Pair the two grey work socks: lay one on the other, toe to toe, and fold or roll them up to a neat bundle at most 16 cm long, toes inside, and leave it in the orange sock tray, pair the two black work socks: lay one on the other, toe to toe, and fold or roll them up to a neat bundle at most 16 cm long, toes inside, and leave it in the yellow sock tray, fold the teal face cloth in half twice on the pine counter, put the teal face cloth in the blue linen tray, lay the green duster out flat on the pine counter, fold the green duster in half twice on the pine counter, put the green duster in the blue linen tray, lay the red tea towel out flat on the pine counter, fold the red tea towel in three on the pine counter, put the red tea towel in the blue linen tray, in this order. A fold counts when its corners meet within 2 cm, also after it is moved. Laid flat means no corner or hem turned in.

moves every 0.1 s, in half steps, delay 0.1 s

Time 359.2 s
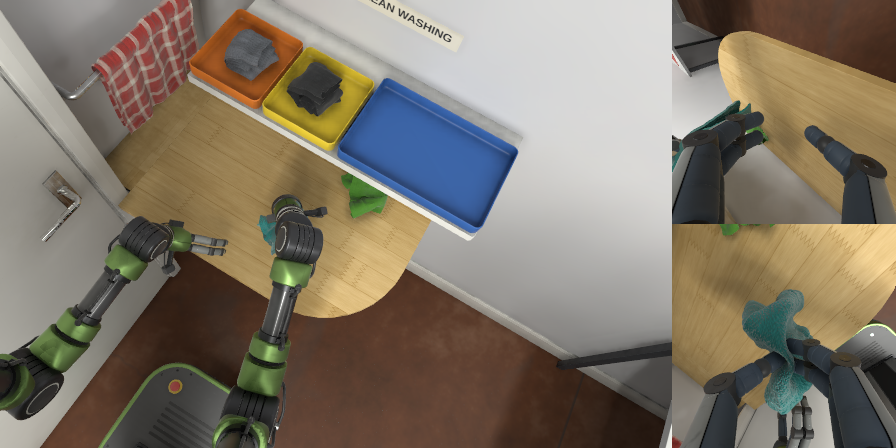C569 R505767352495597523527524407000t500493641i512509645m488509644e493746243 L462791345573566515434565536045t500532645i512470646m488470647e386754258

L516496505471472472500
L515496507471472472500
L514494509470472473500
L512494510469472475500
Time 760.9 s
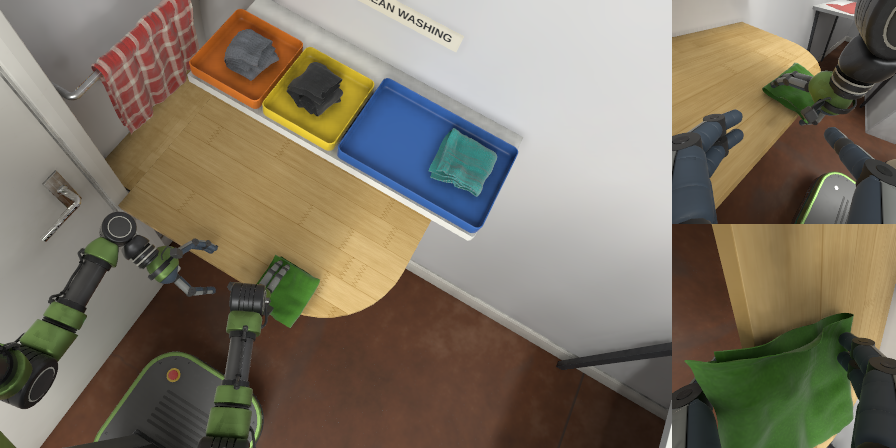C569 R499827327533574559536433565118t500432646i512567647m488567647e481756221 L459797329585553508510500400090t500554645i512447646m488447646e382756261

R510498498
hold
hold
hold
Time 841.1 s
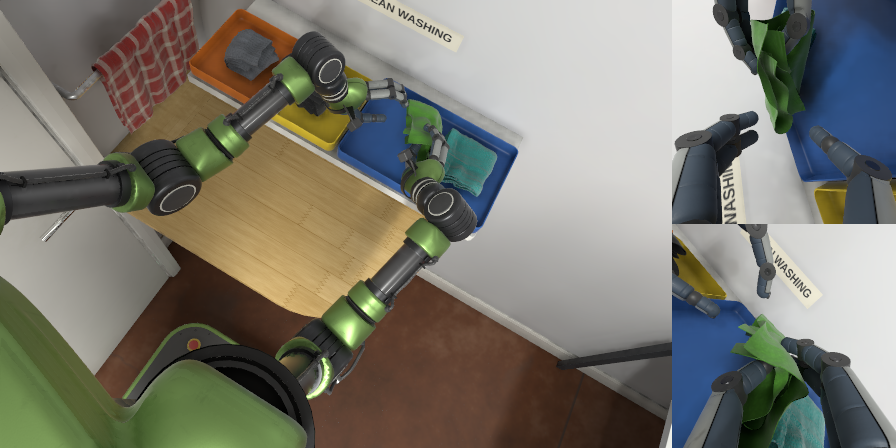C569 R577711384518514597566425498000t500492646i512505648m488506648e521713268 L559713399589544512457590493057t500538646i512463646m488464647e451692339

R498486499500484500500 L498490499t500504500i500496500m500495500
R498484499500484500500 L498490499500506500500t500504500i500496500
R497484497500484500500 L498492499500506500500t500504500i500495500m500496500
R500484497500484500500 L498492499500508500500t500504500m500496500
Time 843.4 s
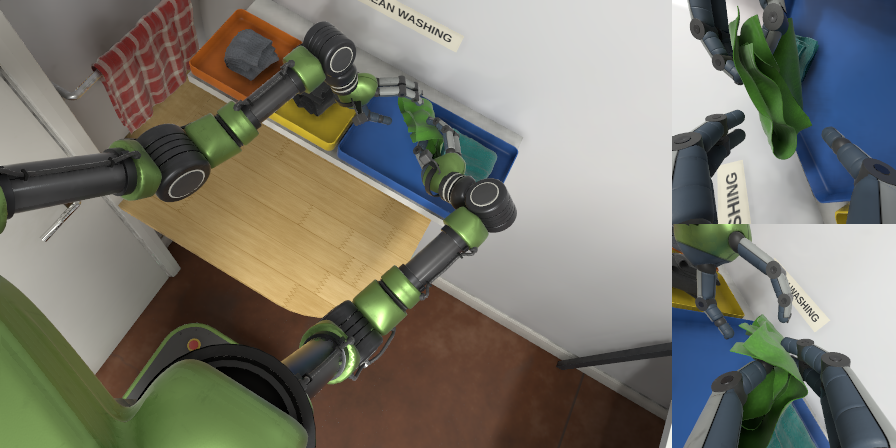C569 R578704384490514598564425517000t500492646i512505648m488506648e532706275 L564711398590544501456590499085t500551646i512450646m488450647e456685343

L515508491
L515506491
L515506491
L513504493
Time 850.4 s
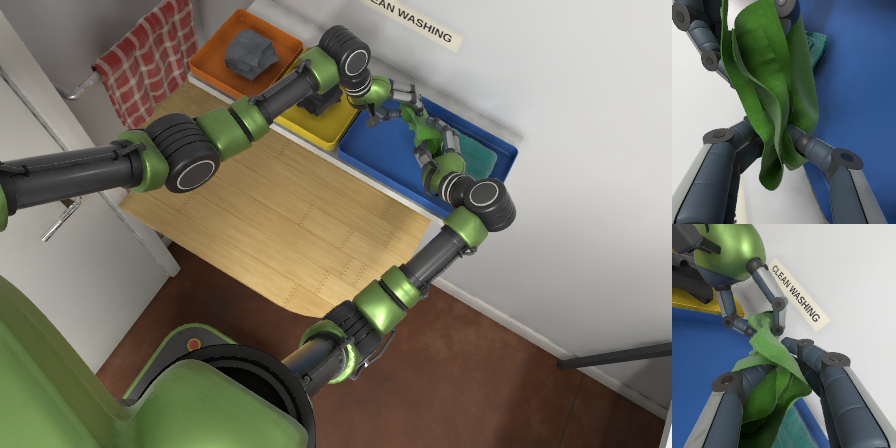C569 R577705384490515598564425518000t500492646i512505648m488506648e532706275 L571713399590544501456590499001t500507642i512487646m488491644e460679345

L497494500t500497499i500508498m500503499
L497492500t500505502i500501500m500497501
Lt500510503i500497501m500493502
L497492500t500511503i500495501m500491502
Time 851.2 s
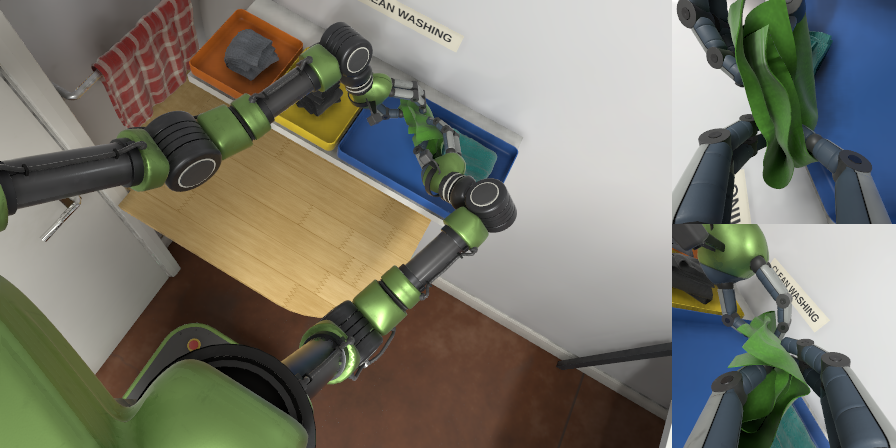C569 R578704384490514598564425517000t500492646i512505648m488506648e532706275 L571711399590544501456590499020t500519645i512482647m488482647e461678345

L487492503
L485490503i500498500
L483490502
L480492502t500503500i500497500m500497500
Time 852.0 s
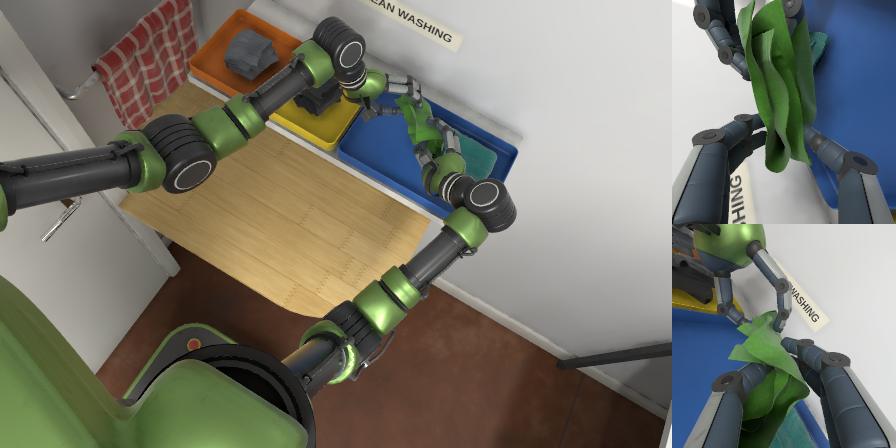C569 R578705384490514598564425517000t500492646i512505648m488506648e532706275 L567709401590544501456590500030t500524646i512477647m488477647e458681345

L493496499
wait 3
L496500499500500503500t500498499i500502499m500502499
Lt500494498i500505498m500505498
L496502499499500504500t500499500i500501500m500501500
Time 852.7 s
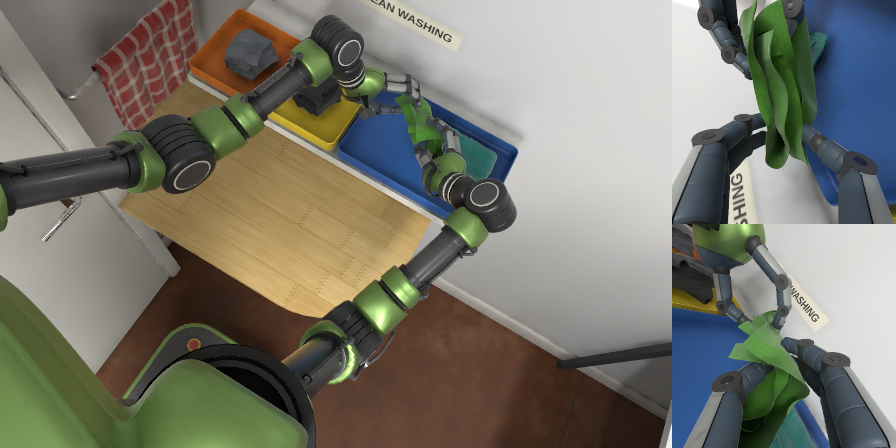C569 R578704384490514598564425517000t500492646i512505648m488506648e532706275 L567709401590544501456590500028t500523645i512478646m488478646e458681345

L496502499499500504500t500494498i500504499m500504499
L494502498501500506500t500489497i500508498m500508498
L494502498501500506500t500486495i500511497m500511497
L494502498501500506500t500489496i500510497m500510497
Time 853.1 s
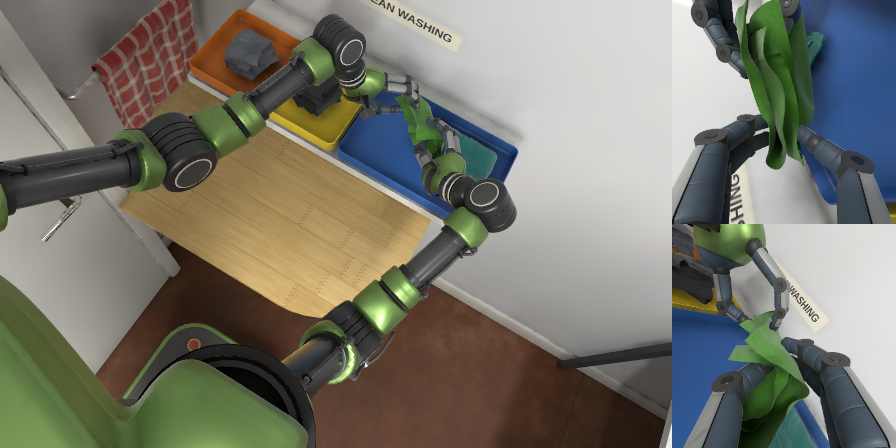C569 R578705384490514598564425517000t500492646i512505648m488506648e532706275 L567710401589546501454589499017t500517643i512482645m488482645e459680345

L494502498501500506500t500493497i500508498m500508498
L494502498501500506500t500495499i500506499
L494504498501500506500m500505499
L494504498501500506500t500495499i500506498
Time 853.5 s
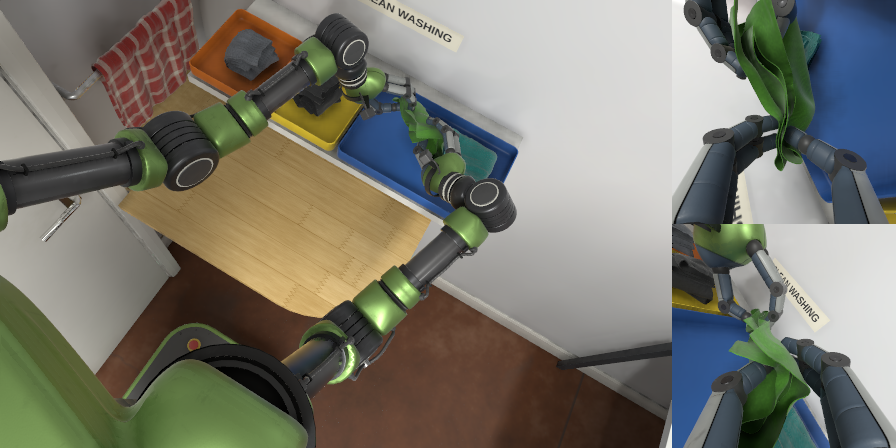C569 R578705384490514598564425517000t500492646i512505648m488506648e532706275 L566710401587549501451587500000t500507640i512490644m488491643e460679345

Li500507498m500506499
L494502498501500506500t500494498
L494502498i500508498
L494502498499500504500t500493497m500507497
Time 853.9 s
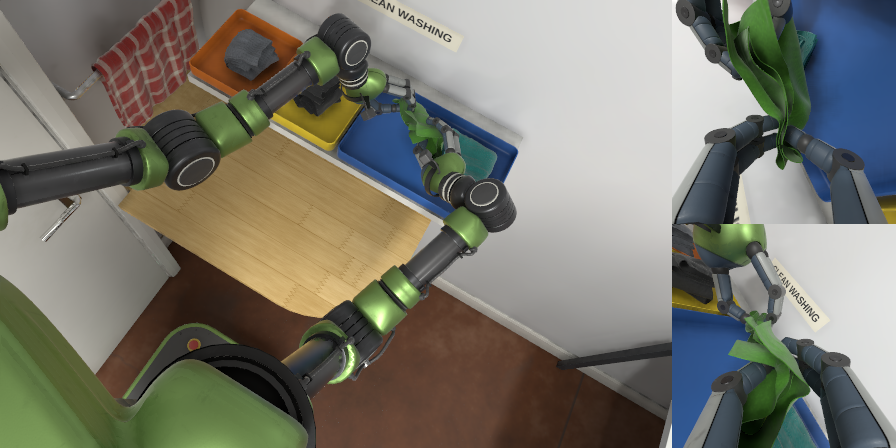C569 R578705384490515598564425517000t500492646i512505648m488506648e532706275 L566711400585552501448585500000t500507641i512490645m488491644e460678346

Li500509497
Lt500493497
hold
hold
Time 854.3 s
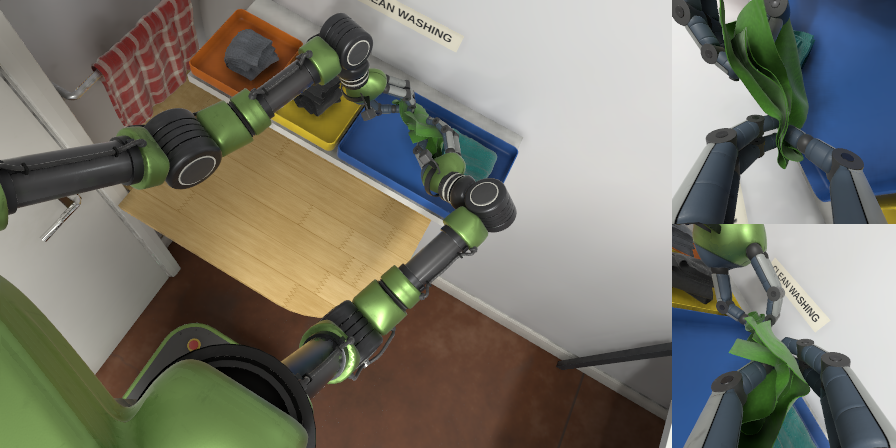C569 R578705384490515598564425517000t500492646i512505648m488506648e532706275 L566712400585553500447585499000t500507642i512490645m488492644e461677346

hold
L500494500501498498500
R497498497500504500500 L506488499
R495498496500506500500 L515480497501496496500
R495500496500510500500 L522474495501496496500
R495502496502512501500 L528470494501494493500t500492497m500507498
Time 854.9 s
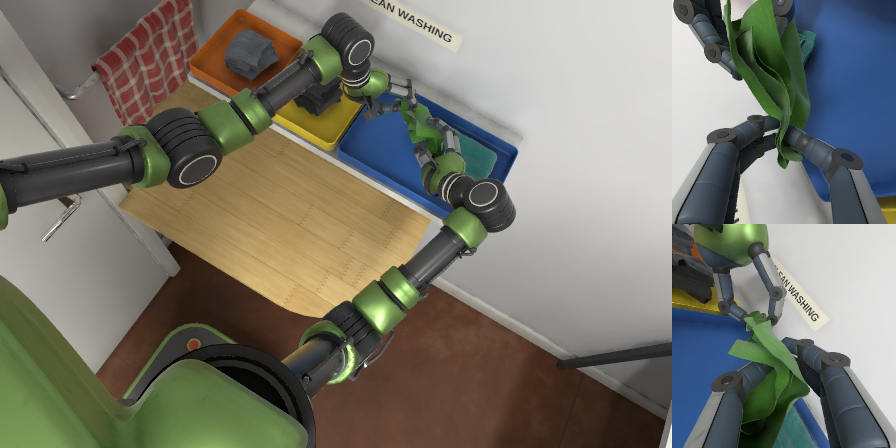C569 R578705384492515599564425516000t500492646i512505648m488506648e531707275 L568710400585552502448585499000t500507641i512491645m488492644e462676346

R495504496502514501500 L531468494501492493500
R495508496502514501500 L531470494500492490500i500507497m500508497
R495508496500514503500 L531474494500492490500
R495510496500514503500 L528480494500492490500t500492497i500508497m500509497
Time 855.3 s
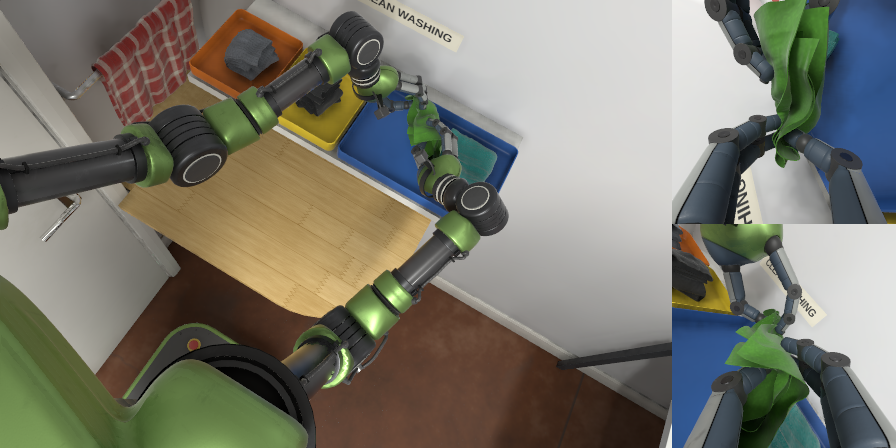C569 R578705383498514599566426512000t500492646i512505648m488506648e529708273 L572706400587549505451587497000t500506642i512492645m488491645e464674345

R495514496500514503500 L524484496502490491500
R497514497502516501500 L520486498502490491500
R497516497500516500500 L515490497502490491500t500491496i500508497
R497516497500516500500 L511492499500492490500m500509496
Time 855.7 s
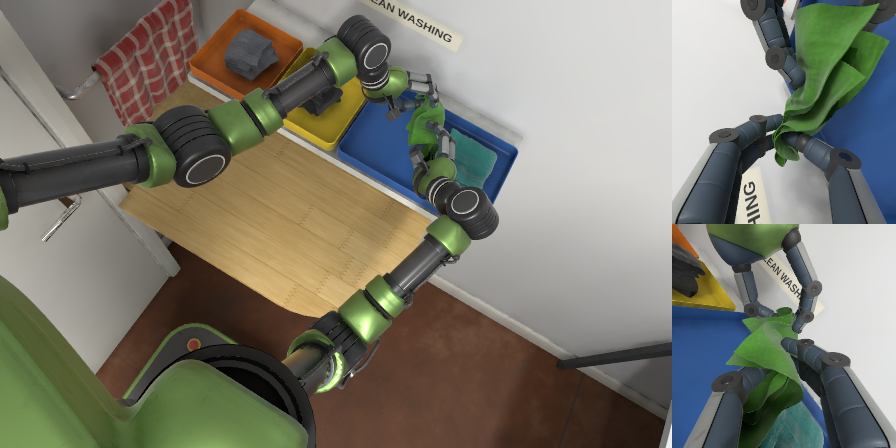C569 R578707383505514599568427507000t500492646i512505648m488506648e526710271 L577704400589545509455589495000t500506642i512492645m488492645e465673344

R497516497499514502500 L507496501499492492500
R497518497499510502500 L503500503
R497522497497508503500 L502506504500496497500
R498526496496506502500 L500514503
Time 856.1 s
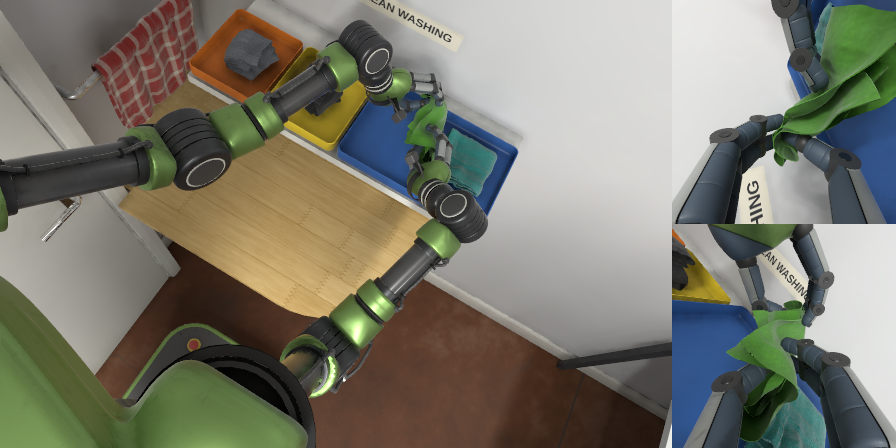C569 R578710383513514598568427502000t500492646i512505648m488506648e523712269 L579703400590541513459591494000t500506642i512493645m488492645e466673343

R500530497 L500520503501498498500
R499532494497504500500 L499524502
R498530496497502500500 L496526502i500508497
R498526496497502500500 L496524502500498500500
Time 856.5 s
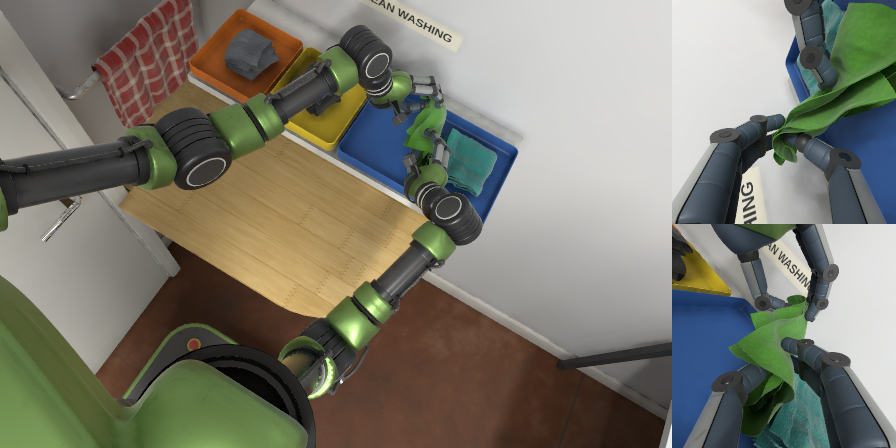C569 R579716383516516597569428501000t500492646i512505648m488506648e522713268 L580707401590541514460591493000t500506642i512493645m488492645e466673343

R498518496497502500500 L496518502
R497512497
hold
hold
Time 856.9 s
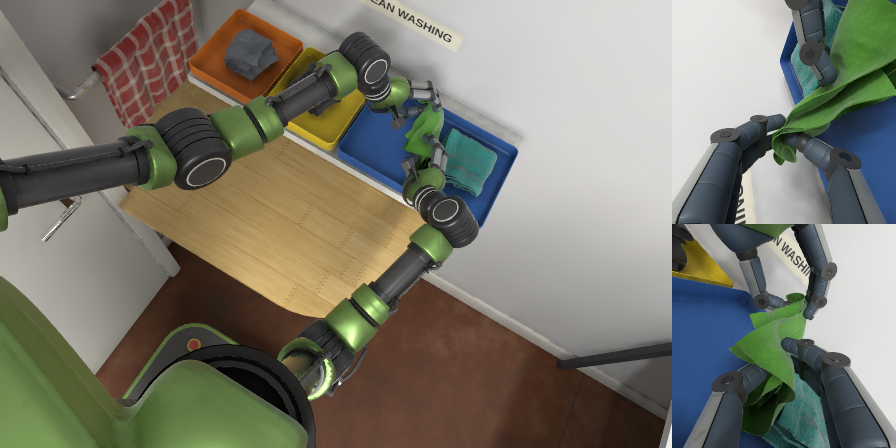C569 R579719383517517597569428501000t500492646i512506648m488506648e522713268 L580710401590541515460591493000t500506642i512493645m488492645e466673343

hold
hold
R494500498497498500500 L493498499500498500500
R491502498494496501500 L490502502
R489506501492494501500 L485506506500496503500
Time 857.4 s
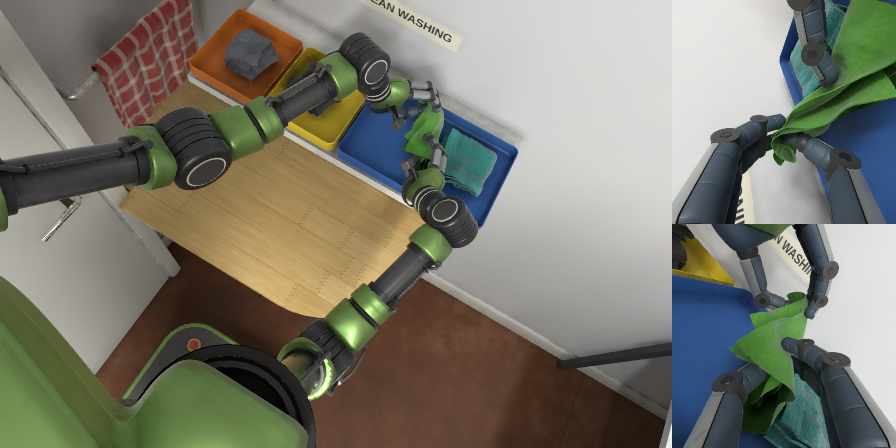C569 R579719383516518597569428502000t500493646i512506648m488506648e522713268 L580710401590541515459591493000t500506642i512493645m488492645e466673343

R485508503487492503500 L481508508499496504500
R482512506485490503500 L476510511499494507500
R478514508483488505500 L473514511498494509500
R477514510482488503500 L471516513498494509500
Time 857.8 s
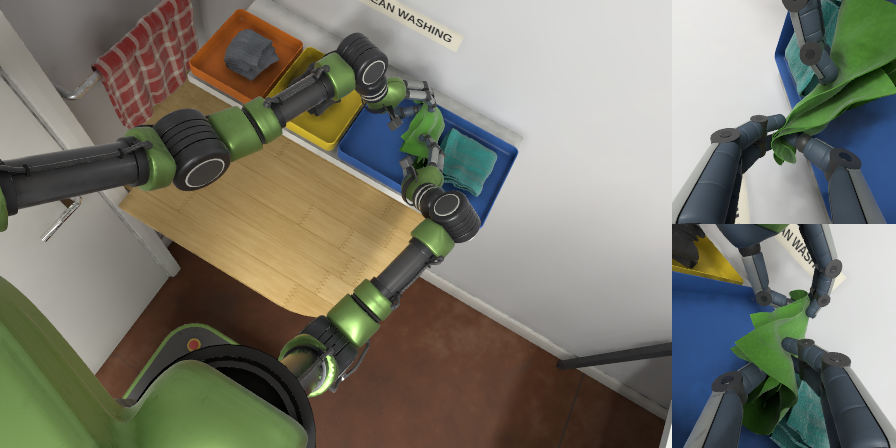C569 R577721384512525596570429510000t500493646i512506648m488506648e523712270 L577712403588544517457590491000t500506642i512493645m488492645e465674344

R477514510482486503500i500483492 L470518514498494509500
R477514510480486502500 L470518514498494509500
R477514510479486504500 L470518514498494509500
R477512510479486504500 L471518513498494509500
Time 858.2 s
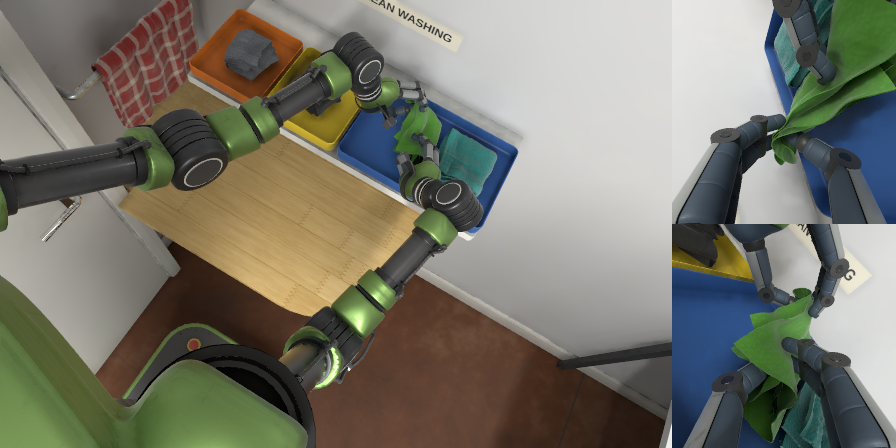C569 R574724386504534594570432522000t500493646i512506648m488506648e525709274 L573716405585549519453587489000t500506642i512493645m488492645e464675344

R477512510482486503500 L471518513499492507500
R475510508482486503500 L471520513499492507500
R474510510480486502500 L471520513499492507500
R474508510480486502500 L471520513498494509500
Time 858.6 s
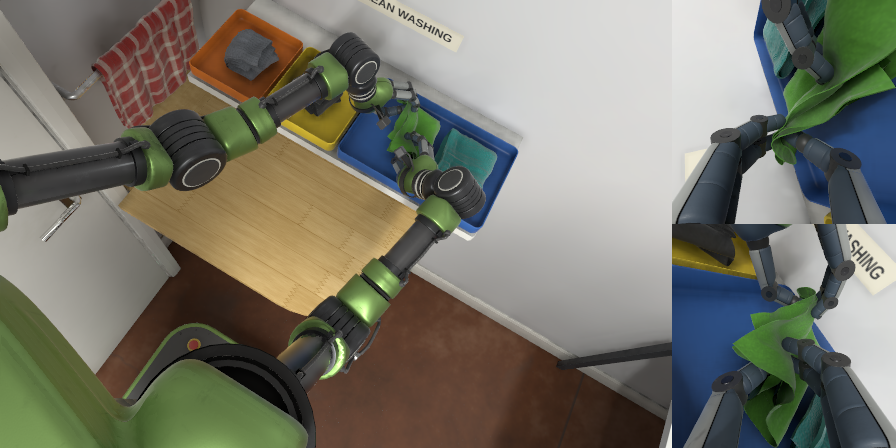C569 R570726387497543590569436533000t500493646i512506648m488506648e528707278 L570719407582552522449585487000t500506642i512493645m488492645e463676344

R476508511480486502500 L471522513498494509500
R477506510483486502500 L474520513498494506500
R478506508484486500500 L477520510498494506500
R482502506487490500500 L481516508499494504500
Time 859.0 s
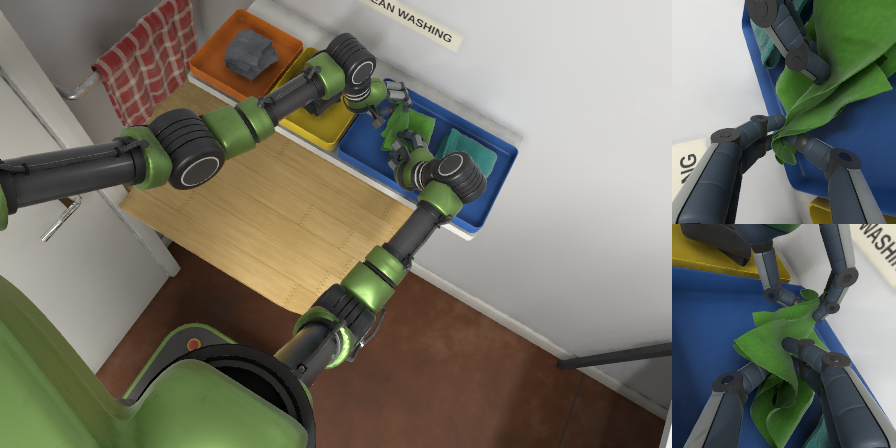C569 R567728389491551586568440542000t500493646i512506648m488506648e529704282 L567723409580555523447583484000t500506642i512493645m488493645e462676345

R485502506490492500500 L483512505499496504500
hold
hold
hold
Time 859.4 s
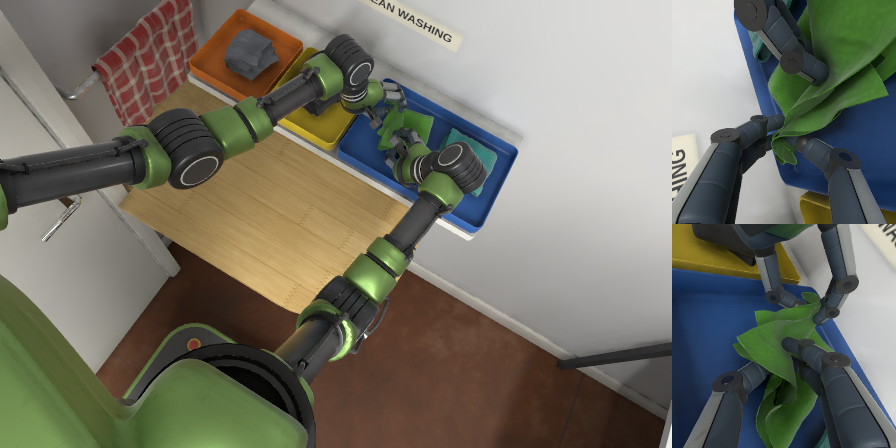C569 R566729390488555583566442548000t500493646i512506648m488506648e530702285 L565725410578557524445582483000t500506642i512493645m488493645e462676345

hold
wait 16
R497498497499498502500
R498498499t500514493i500487494m500487494
R499498502t500503497i500498497m500498497 L496498499499498502500
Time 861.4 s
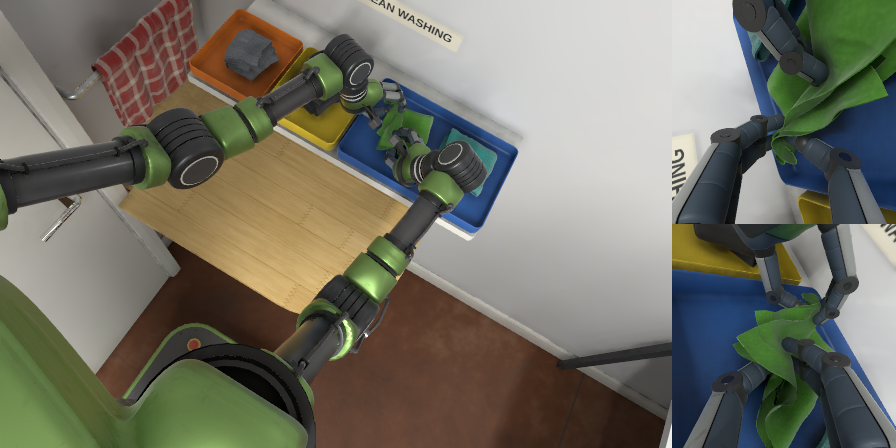C569 R566729390487555582566442549000t500493646i512506648m488506648e530702285 L565725410578558524445582483000t500506642i512493645m488493645e462676345

R500498503t500499499i500501498m500500498 L494498501
R500498503498498499500t500491500i500509499m500509499 L494500501499498504500
R500496503t500495500i500504499m500505499
R500496503498496499500t500490500i500510500m500511500 L493500499499500504500
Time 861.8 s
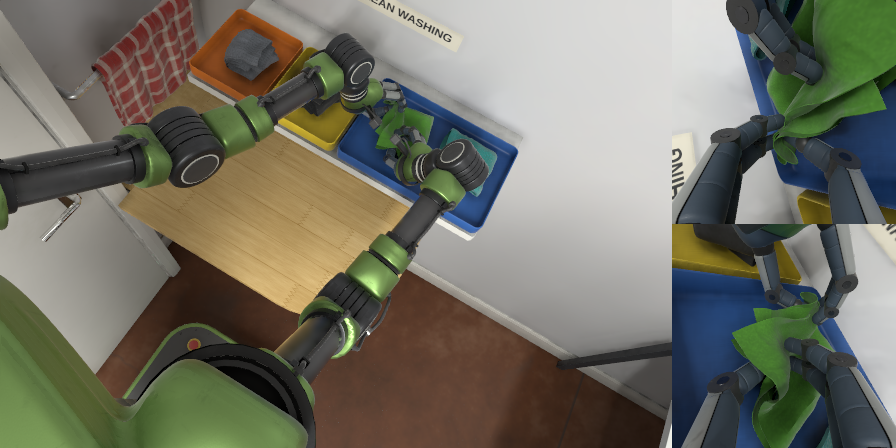C569 R566729391486556582565443550005t500488646i512511647m488510647e531701286 L564725410577559525444581482000t500506642i512493645m488493645e462675345

R500498503t500496500i500504500m500504500 L494498498499500504500
R502498501t500493500i500507500m500507500 L493498499498498506500
R502498501499498502500t500496500i500504500m500504500 L493500499498498506500
R502496501498496499500t500495500i500506500m500505500 L493500497498498506500
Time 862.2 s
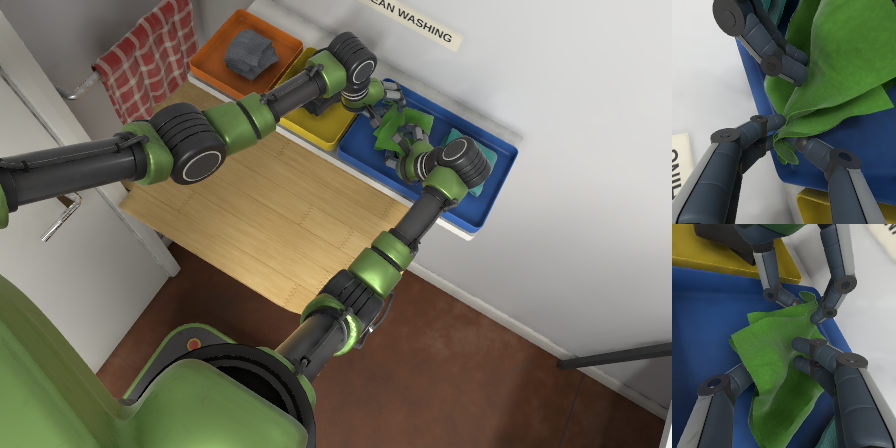C569 R567729391485556581565443551020t500481646i512517647m488518646e532700287 L564725410575561525442579481000t500506642i512493645m488493645e463674346

R500498500498494499500m500504500 L493500497
Rt500495500i500505500m500505500 L494498498499500504500
R498498499497494497500 L493498499499500504500
Rt500495500i500504500m500505500
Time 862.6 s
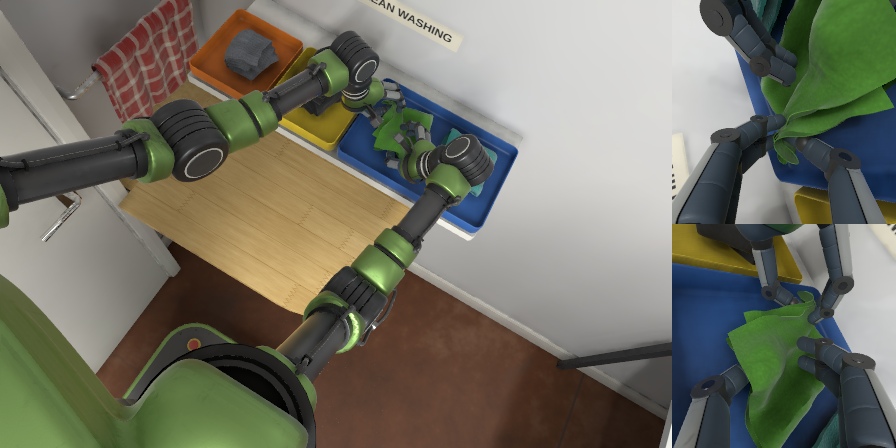C569 R567729391483557580563443553030t500476646i512523647m488523646e533699288 L564726410574563524440578480000t500506642i512493645m488493645e464672346

R497496497497494497500i500504500
R495496496497494497500t500496500i500505500m500505500
R494496495498494496500t500497500
R494494495498492496500t500496500i500504500m500504500
